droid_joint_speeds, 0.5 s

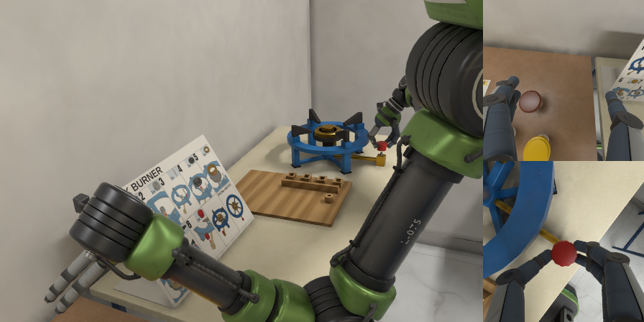R joints 70 27 76 43 -101 73, 364 -736 87, 18 -22 -96, -76 -65 1, 29, tips 0 -24 145, 12 23 146, -12 23 147. L joints 35 20 114 61 -111 75, 590 399 287, 67 0 -74, 0 -100 0, 126, tips 0 75 145, 12 -74 147, -12 -74 147. Torso joints 688. Base. Camera 75 784 719, 46 -79 -41, -88 -47 -8

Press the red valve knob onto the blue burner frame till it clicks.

[0.01, -0.01, -0.04, 0.02, 0.04, -0.04, 0.89, 0.000, 0.000, 0.000, 0.000, 0.000, 0.000, 0.000, 0.000, 0.000, 0.00, 0.00, 0.00, 0.00, 0.00, 0.00, 0.00, 0.000, 0.000, 0.000, 0.000, 0.000, 0.000, 0.000, 0.000, 0.000, 0.000, 0.000, 0.000, 0.000]
